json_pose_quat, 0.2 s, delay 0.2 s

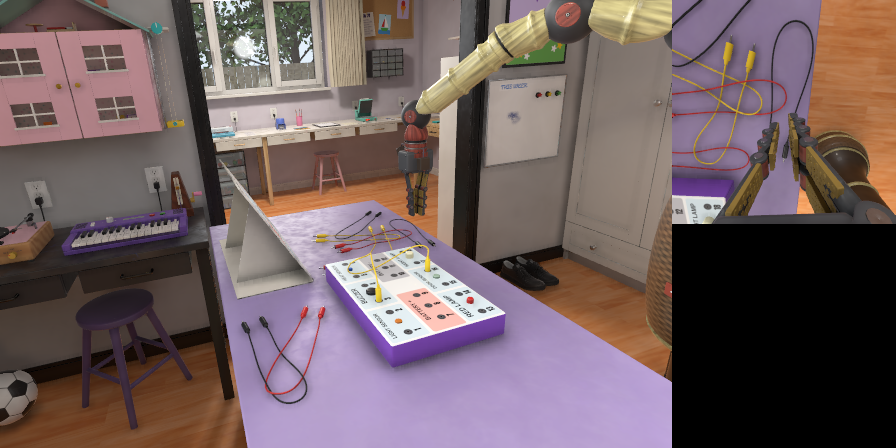R 613 -496 90, 0 -1 -100, -95 -32 0, 14. Base. Camera 963 677 490, -8 -94 -34, -99 11 -6
{"arm": {"position": [0.613, -0.496, 0.090], "rotation": [0.002, 0.813, -0.583, 0.004], "gripper": 0.014}, "base": [0.000, 0.000, 0.000]}

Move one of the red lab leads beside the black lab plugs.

{"arm": {"position": [0.617, -0.518, 0.059], "rotation": [0.002, 0.808, -0.589, 0.004]}}
